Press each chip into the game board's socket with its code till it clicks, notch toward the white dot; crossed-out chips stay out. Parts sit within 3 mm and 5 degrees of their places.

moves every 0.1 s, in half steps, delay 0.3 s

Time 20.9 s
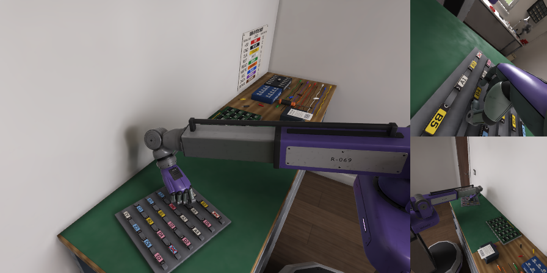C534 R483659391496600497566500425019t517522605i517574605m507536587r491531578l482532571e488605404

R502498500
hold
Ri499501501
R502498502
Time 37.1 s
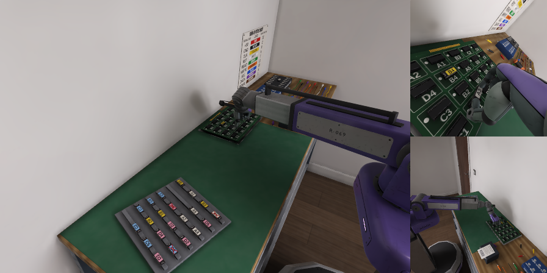C534 R548651514497600501534500594010t518525605i517569605m507533570r492529564l482531557e559598465

R576500602502522502500
R566504589504520500500
R543510560504512500500
R519514528502506500500
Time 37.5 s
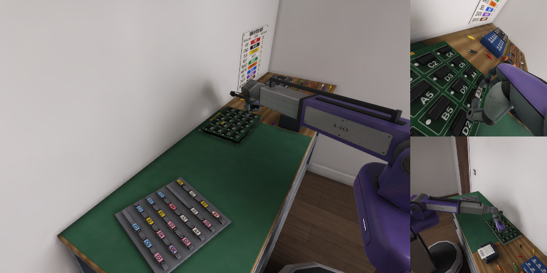C534 R565652536496600503550500587010t518525605i517569605m507533570r492529564l482531557e569599486

R505512508
R502508500
R500504498
hold
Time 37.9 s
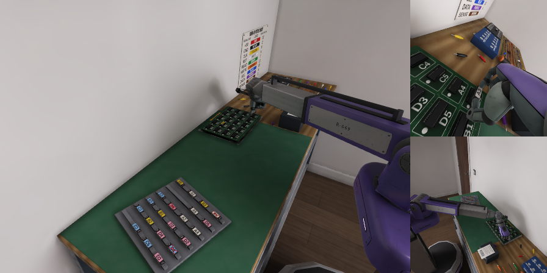C534 R572654544496600504555499584010t518525605i517569605m507533570r492529564l482531557e572602494

hold
hold
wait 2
R500498496
hold
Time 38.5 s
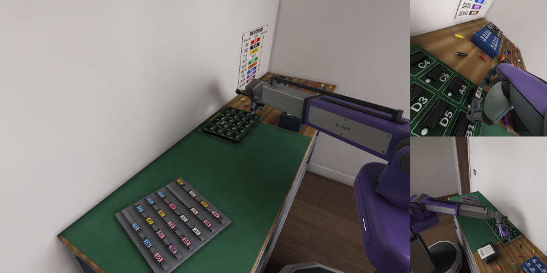C534 R571655544497600504555498584010t518525605i517569605m507533570r492529564l482531557e572602494

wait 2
R500504500498498498500
R498508502496496496500
R498508502496496496500
R500506500
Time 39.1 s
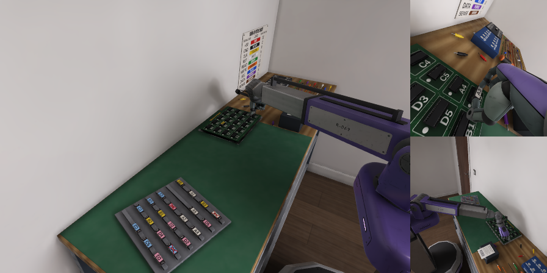C534 R571655543497600504555498584010t518525605i517569605m507533570r492529564l482531557e572602494

R500508498
R500512498
R500516498
R500522498
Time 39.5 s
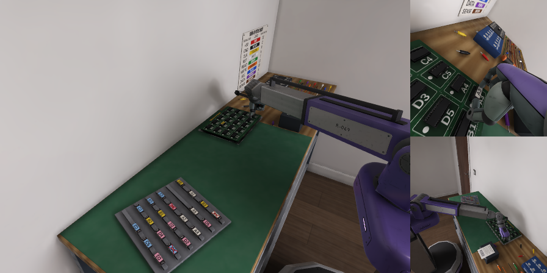C534 R571657544498600501553500585010t518525605i517569605m507533570r492529564l482531557e571604495

R500522498t499514495
Rt501515495i503485494
R502520500
hold
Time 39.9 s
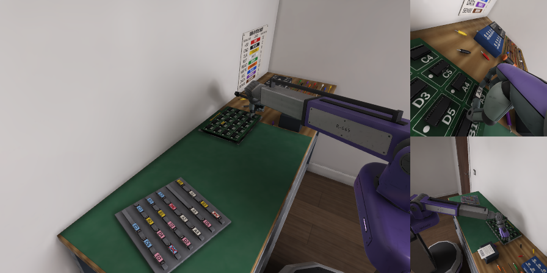C534 R571658544498600502553499585011t518525604i517569604m507533570r492529564l482531557e571605495

hold
R500510500
R500502500t500511497i501489496r500500499
R500494500t500504499i500496499
R500488498t500500499i500500499r499500500
R495472491500494500500t500499499i500501499r499500500
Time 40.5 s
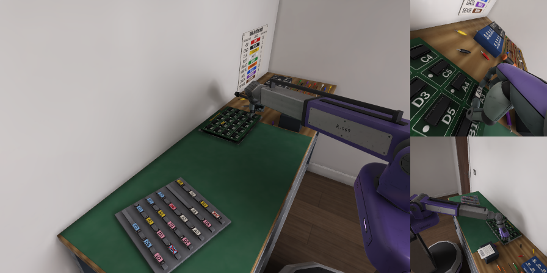C534 R571658544499600502553499585011t518525604i518569604m507533570r492529564l482531557e571605495

R487458477500484500500t500498499i500502499r500501500
R467466443500458500500t499496501i499504501m500501508r500500504l500500506
R448484411500434500500i499504501m500502509r500501509l500500509
R435494390500420500500t499498501m500502509l500500505
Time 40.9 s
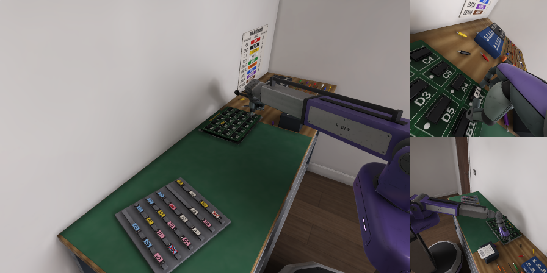C534 R570654542499600502549499587012t518525603i518570604m507533570r492529565l482531557e571601492

R433498389500418500500m500503508r500502506l500501507
R433498387500416500500m500502507r500502504l500501506
R433498387498414500500m500501503r500501504l500501506
R433500387498414500500m500501502l500501502
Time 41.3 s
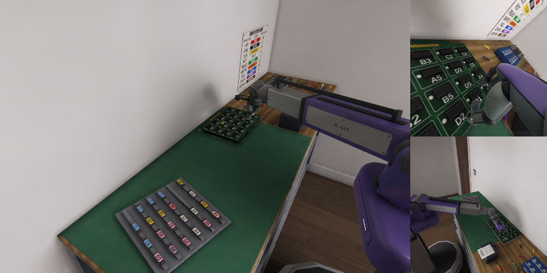C534 R558652523499600501500499600018t517522605i517574605m507535581r492530574l482531565e574599472

R433500387500416500500m500500502l500501502
R433500389500416500500
R433498389498416500500
R433498389498416500500
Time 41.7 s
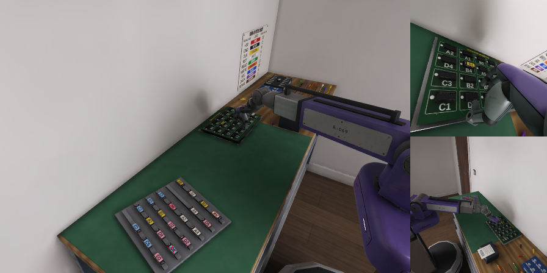C534 R544652500500600501444500583018t517522605i517574605m507536586r492531578l482532570e575598457

R433498389498416502500
R433500389498414502500
R431500389498414502500
R433500391498416500500
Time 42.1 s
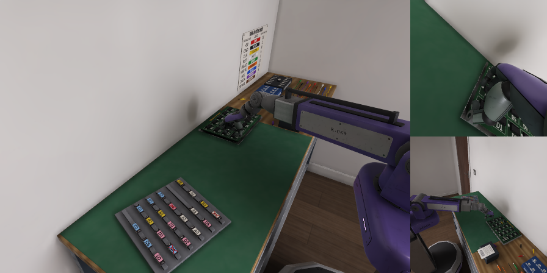C534 R530651478501600502408500539018t517522605i517574605m507536587r492531578l482532570e571598449

R433498389498416500500
R433498387498416500500
R433500389498416502500
R433500389498416502500
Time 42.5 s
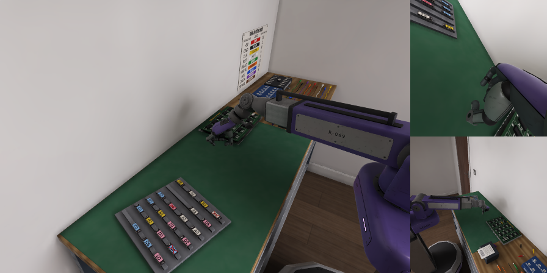C534 R516651455500600502402501480018t517522605i517574605m507536587r492531578l482532570e559598445

R433500389498414500500
R433500389498414500500
R433500389498416500500
R435498390498418502500
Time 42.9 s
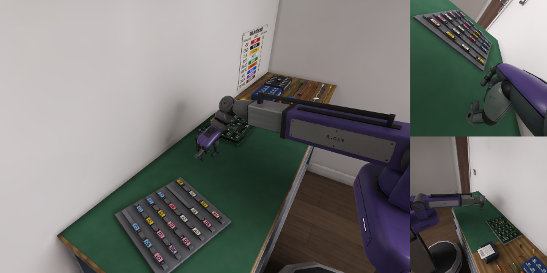C534 R502651433498600503430501429018t517522605i517574605m507536587r492531578l482532570e539598438

R435498390498416500500
R435498390498416500500
R433500389498416500500
R433498389498416502500
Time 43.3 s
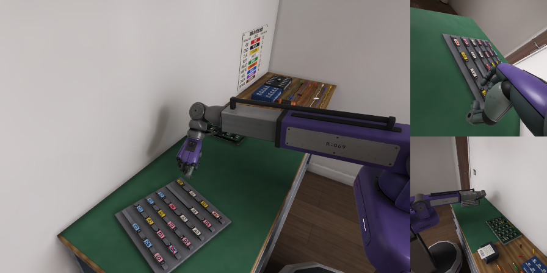C534 R488651411496600501481501402018t517522605i517574605m507536587r492531578l482532570e513598426

R436500392498418502500
R441508402498426500500
R448516415498436500500
R470522447498460500500
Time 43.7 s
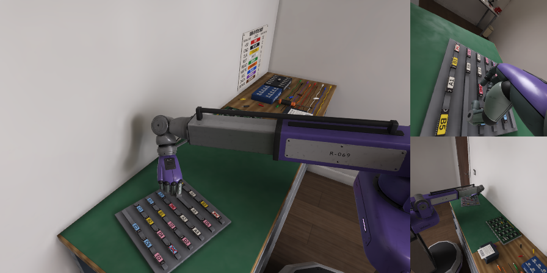C534 R474652388495600499540501408018t517522605i517574605m507536587r492531578l482532570e486598406

R490520479
R502512498500498500500
hold
hold
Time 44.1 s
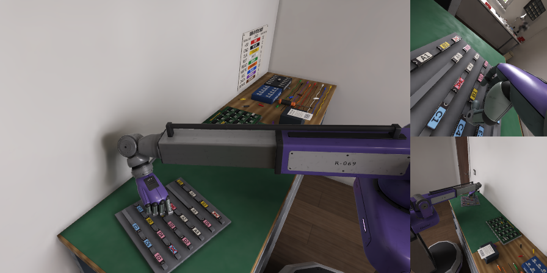C534 R466656376497600497566500425018t517522605i517574605m507536587r492531578l482532570e472603392

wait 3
R502498504
R504498504
hold
hold
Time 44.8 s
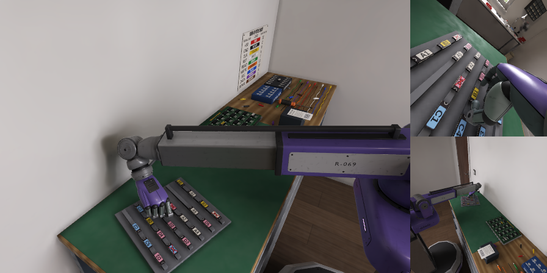C534 R466657376497600497566500425018t517522605i517574605m507536587r492531578l482532570e472603392

R502496502
hold
R502498502
R502504502
R502510502
R502510502
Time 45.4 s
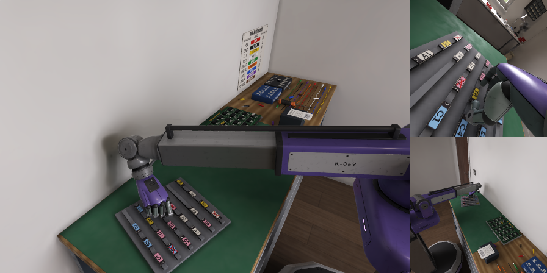C534 R466657377497600497566500425018t517522605i517574605m507536587r492531578l482532570e472603392

R502510502t500502500i500499501
Rt500505500i500496501
Ri500495500
Ri500495500
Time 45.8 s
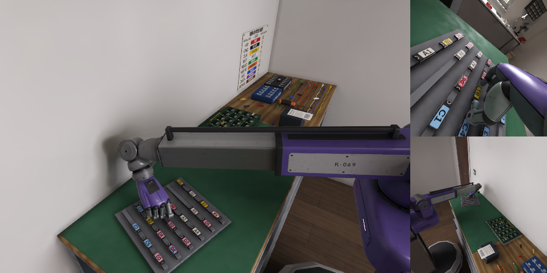C534 R466659377497600497566500425018t517522605i517574605m507536587r492531578l482532570e472605392

Rt500499499i500499499
Rt500504498i501494498m500500498r500500498l501500499
Rt501503498i501496498m500499497r500499497l501499497
R502490500i501495499m500499496r500499496l501499497
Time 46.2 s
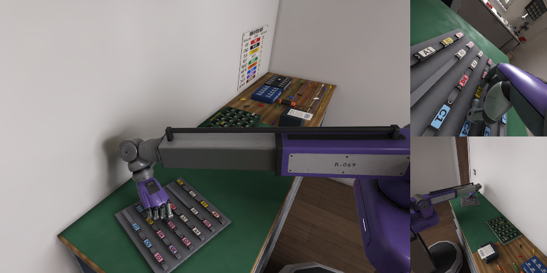C534 R466659377497600497566500425014t517524605i517571606m507536587r492531578l482532570e472605392

R504480502t501505499i501495499m500499496r500499496l501499497
R509466509500506500500i501494498m500499496r500499496l501500497
R517458522500518500500t500507498i501493497m500499496r500499496l501500497
R534466553500542500500t500508497i501492497m500499497
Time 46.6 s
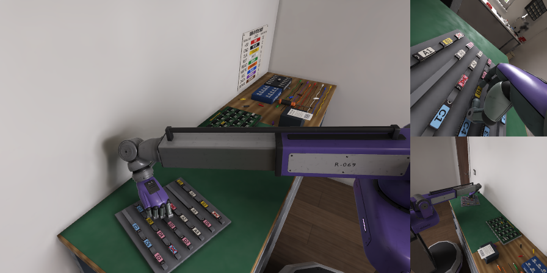C534 R466658377497600497566500425012t518525604i518569605m507535583r492530575l482531567e472604392

R552482583500566500500i501491497m500499497r500500497l501500498
R561492600500580498500t500509497i502490496m500499497r500500497l501500498
R563496600500582498500
R563498598500580498500t500510496i502489495m500500498r500500497l501500498
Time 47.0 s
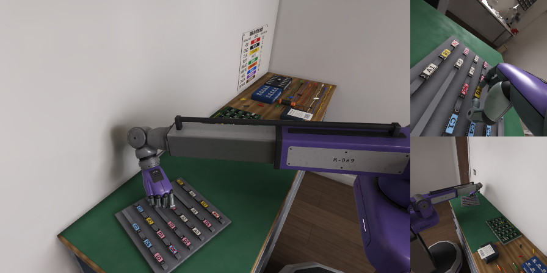C534 R472652387496600498543500410011t518525604i518569605m507534578r492529571l483531564e483599404

R563498600500582498500t500511496i501488494m500500498r499500497
R564498602500582498500
R564498602500582500500t500513495i502487493m500500497r499500497l501500499
R563498600502582500500
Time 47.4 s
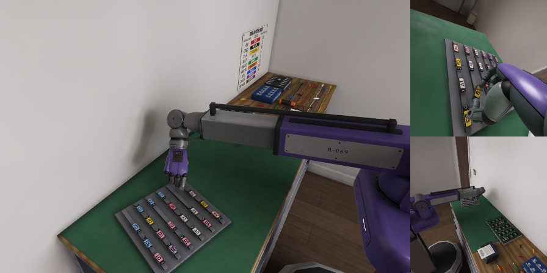C534 R485651407497600499486499401011t518525605i518569606m507533575r492529568l483531561e509599424

R561498598502582498500t500514494i503485492m500499497r500500496l501500498
R561500600500582498500
R561500600500580498500
R564500602500582500500
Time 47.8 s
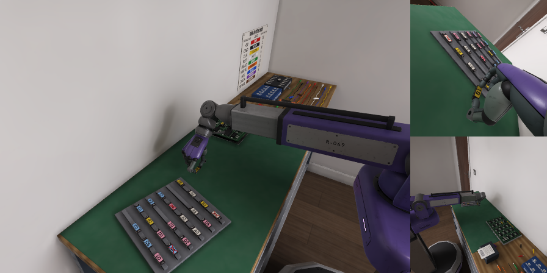C534 R498651427499600500433499426011t518525605i518569606m507533572r492529566l483531559e535598435

R562500602502582500500
R561500600502582498500m500500499r500500498l500500499
R561498600500582498500
R561498600500582500500
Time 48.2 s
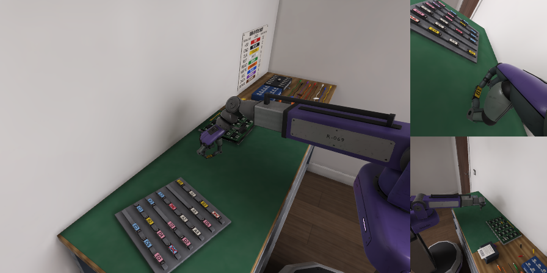C534 R511652448499600499403499475010t518525605i518569606m507532571r492529565l483531558e555598441

R561500600502582500500
R561500600502582498500
R562498602502582498500
R559498600502582500500
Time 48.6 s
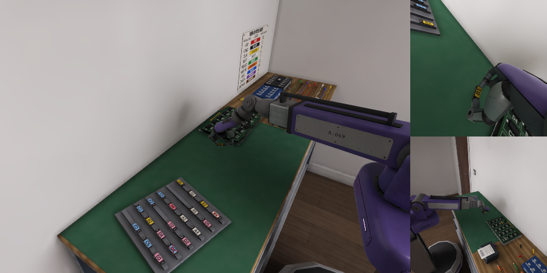C534 R524651468498600498406499533010t518525605i518569606m507532570r492529564l482531557e568598444

R559500600502582500500
R559500600502582500500
R560498602502582498500
R560498602502582498500
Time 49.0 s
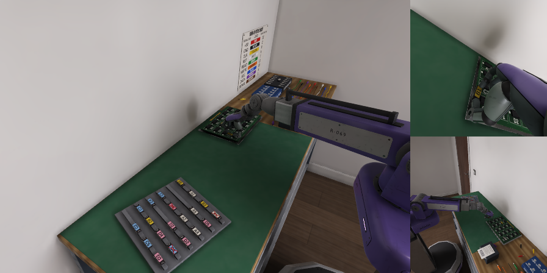C534 R537652488497600498439499580010t518525605i518569606m507532570r492529564l482531557e573598449

R562500602502584498500
R559500600502584498500
R559500600502582498500
R555500594504578498500
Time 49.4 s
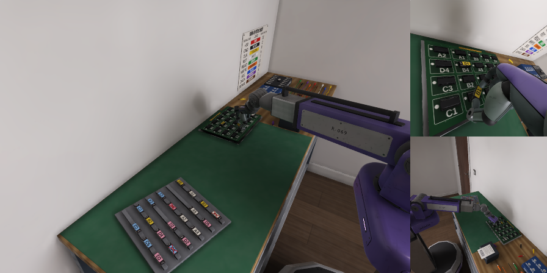C534 R550652509495600500493500600010t518525605i518569606m507532570r492529564l482531557e571598460

R549504581504568498500
R532510553502546498500
R515516526500522496500
R503514508500508496500
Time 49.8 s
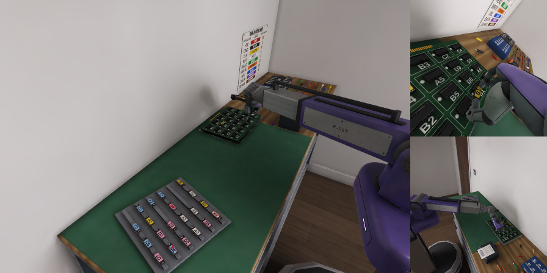C534 R561652527495600503546499589010t518525605i518569606m507532570r492529564l482531557e567599478

R500510502
hold
hold
hold
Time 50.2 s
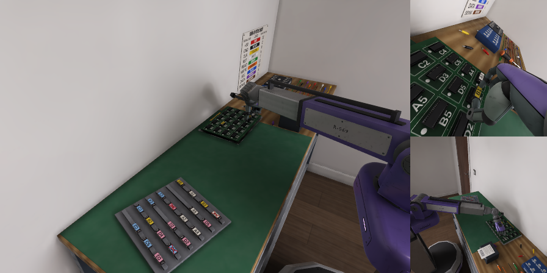C534 R564655531497600503555499584010t518525605i518569606m507532570r492529564l482531557e565602482

hold
hold
R498498496
hold
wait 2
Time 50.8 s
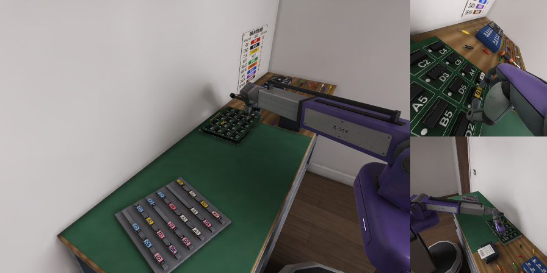C534 R563655531497600503555499584010t518525605i518569606m507532570r492529564l482531557e565602482

R502502500502500504500
R502506500505500508500
R502508500
R502506500
R502508500
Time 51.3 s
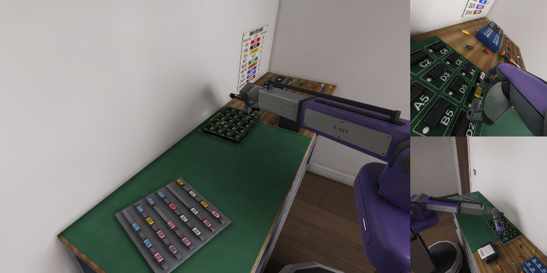C534 R563656531496600504555499584010t518525605i518569606m507532570r492529564l482531557e566603481

R502512500
R500518498
R500522498
R500522500
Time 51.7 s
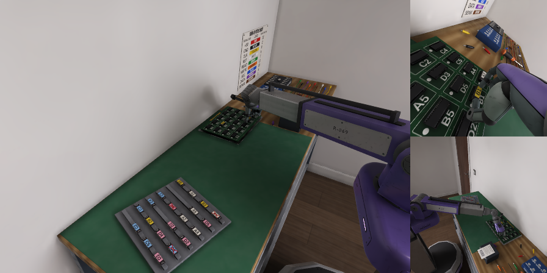C534 R563657531494600506555499584010t518525605i518569605m507532570r492529564l482531557e566604481

hold
hold
R500510500
R500500500t501511497i502489496
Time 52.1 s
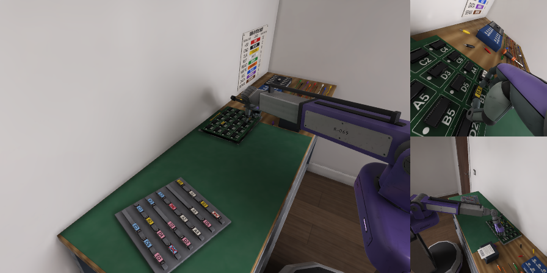C534 R563658531494600507555498584011t518525603i518569604m507532570r492529564l482531557e566605481

R500494500t500504499i500496499
R500486498t500500499i500501500
R497472490500494500500t500499499
R489460475500484500500t500498500i500502500m500500501r500500501l500500501
R467468439500458500500t499496501i499504500m500501508r499501505l500500502
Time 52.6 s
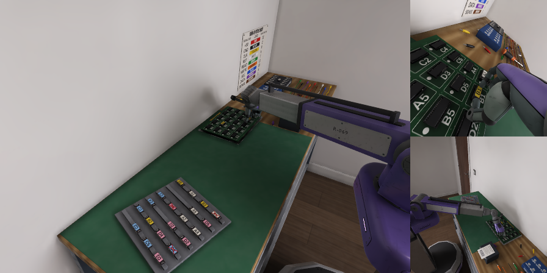C534 R563658531494600506555499584011t518525604i518569605m507532570r492529564l482531557e566604481

R447484405498434498500m500502509r499500506l500500508
R439494384500420498500i499503501m500502509r500499507l500501510
R436498380500416498500m499503508r500502508l500501506
R436498380500416498500m499502507r500502506
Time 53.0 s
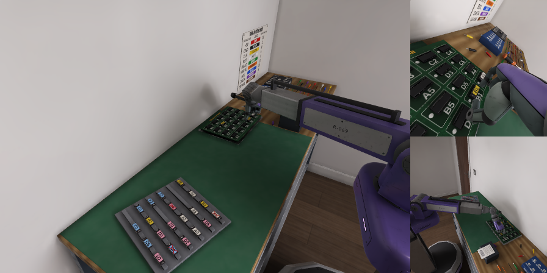C534 R558652523494600504537498593015t517523604i517572604m507533575r492529567l482531558e568599469

R434498381498416498500m500501503r499502505l500501502
R434498381498414500500m500501503l500501505
R434500381498414500500
R434500381500416500500
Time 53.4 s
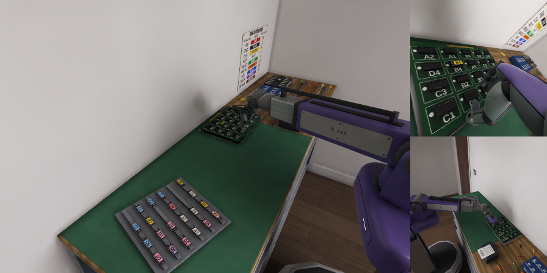C534 R545651499495600501480498598018t517522605i517574605m506535585r492531576l482532566e571598450

R435500383500416500500
R434498381500414500500
R432498379498414500500
R432500379498416500500
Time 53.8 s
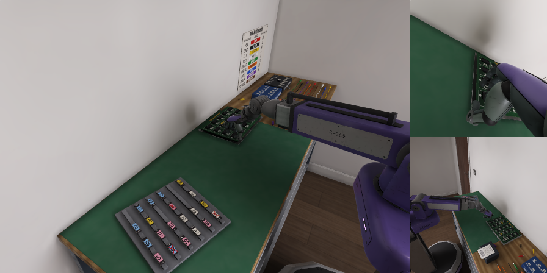C534 R531652475498600499429499570019t517522605i517574605m506536587r491531578l482532570e570598438

R434500381498416500500
R434500381500414502500
R434498381500414502500
R434498381498416500500
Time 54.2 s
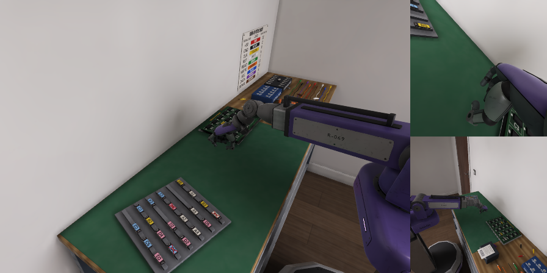C534 R517652451500600499402500518019t517522605i517574605m506536587r491531578l482532570e561598431

R434498381498416500500
R435500383498416502500
R434500381498414502500
R434498379498414502500
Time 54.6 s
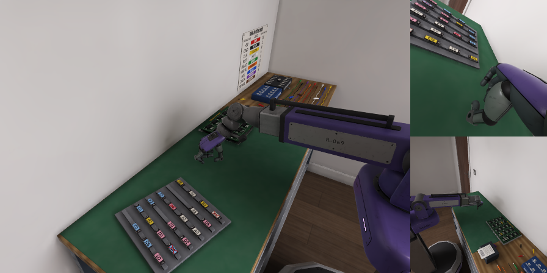C534 R504651427500600500408501460019t517522605i517574605m506536587r491531578l482532570e545598425

R436498380500416502500
R437498382498416502500
R434500381498416502500
R434500381498416502500
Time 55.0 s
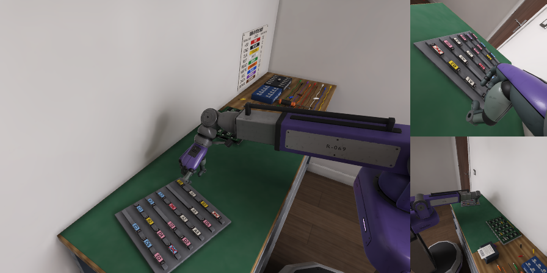C534 R490651402499600501447500415019t517522605i517574605m506536587r491531578l482532570e521598414

R434498381498416502500
R434498381498414502500
R437500384498416502500
R442506394498424502500
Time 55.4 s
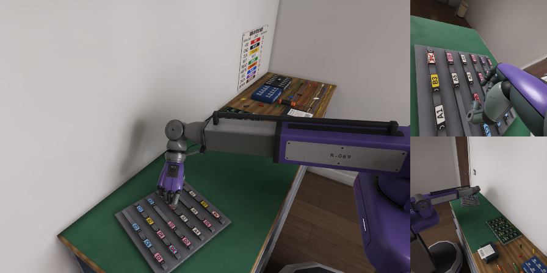C534 R476652378497600500503500400019t517522605i517574605m506536587r491531578l482532570e494598396

R452514411498438500500
R472522445498462500500
R490522479498484500500
hold
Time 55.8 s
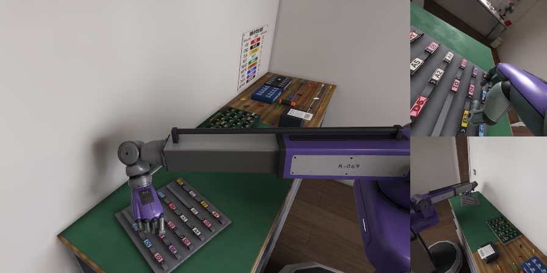C534 R463653356496600498557500418019t517522605i517574605m506536587r491531578l482532570e469600373

R502502502
hold
hold
hold
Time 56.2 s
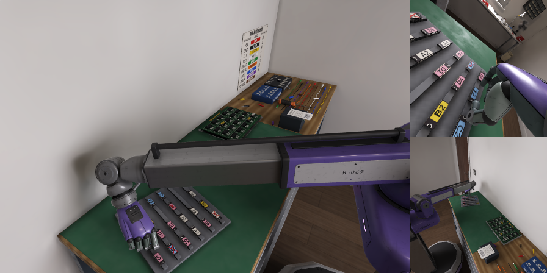C534 R460656350497600496566500425019t517522605i517574605m506536587r491531578l482532570e466603369

hold
R504498504
hold
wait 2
R502504502
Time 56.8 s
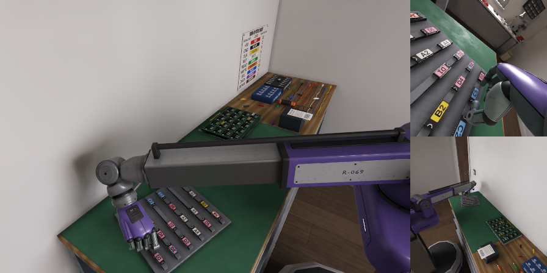C534 R460657351497600496566499425019t517522605i517574605m506536587r491531578l482532570e466603370

R504510504
R504512502
R502508502t500502500i500498500
R502504500t501505500i501495500
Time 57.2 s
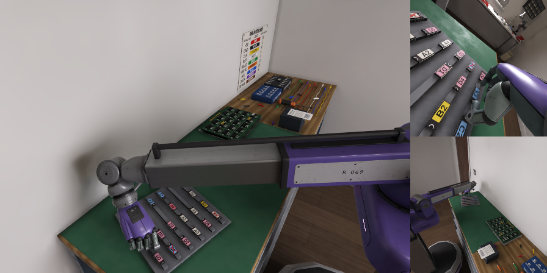C534 R460658351497600496566499425019t517522605i517574605m506536587r491531578l482532570e466604370

R502500502i501495500
Ri501495500
Rt500500499i500498499
Rt500502498i500496498m500499498r500500497l501500499
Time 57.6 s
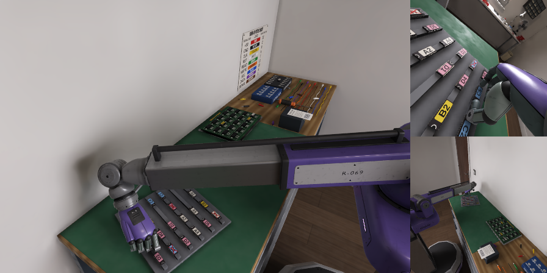C534 R461659351497600496566499425014t517524605i517571606m506536587r491531578l482532570e466606370

R502498502t500504498i500495498m500499496r500499496l501499498
R502490502m500499496l501499497
R502480502500502500500i501495499m500499496r500499496l501500497
R505466509500506500500t500505498i501494498m500499497r500499496
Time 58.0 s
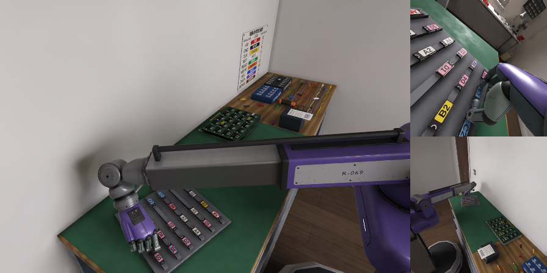C534 R461659351497600496566500425013t517525604i517569605m506535585r491531577l482532569e466605370

R513458525500514500500t500506498i501493497m500499497r500499496l501500498
R529466563500538500500t500507498i501492497m500499497r500499496l501500498
R545480600500560500500i501491497m500499497
R554492623500574498500t501508497i502490496m500499497r500500497l501500498
